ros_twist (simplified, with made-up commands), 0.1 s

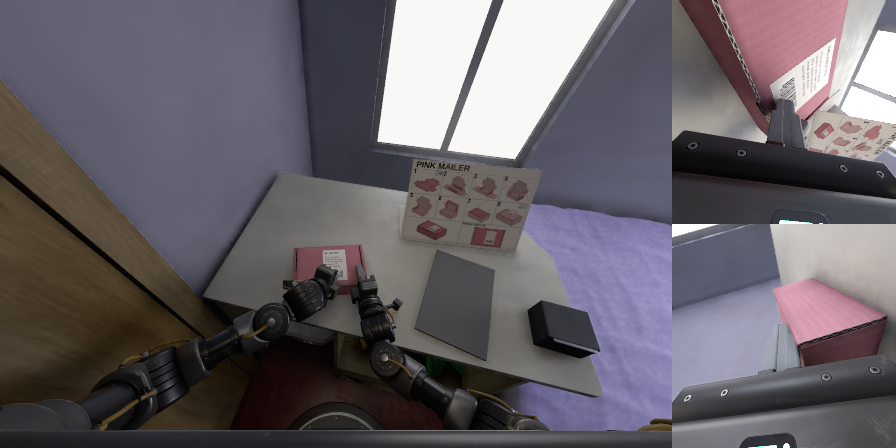R 551 -73 77, 97 16 -18, -18 -1 -98, 0. L 515 9 82, 65 -32 -69, 61 -31 73, 0. Base. Head 0 49. Camera 125 1 779, 66 0 -75, 0 -100 0

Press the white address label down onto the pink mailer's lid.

right_twist: {linear: {x: 0.000, y: 0.000, z: 0.000}, angular: {x: 0.00, y: 0.00, z: 0.00}}
right_gripper: {position: 0.000}
left_twist: {linear: {x: 0.000, y: 0.000, z: 0.000}, angular: {x: 0.00, y: 0.00, z: 0.00}}
left_gripper: {position: 0.000}
cmd_vel: {linear: {x: 0.000, y: 0.000}, angular: {z: 0.00}}
head: {pan: 0.00, tilt: 0.00}
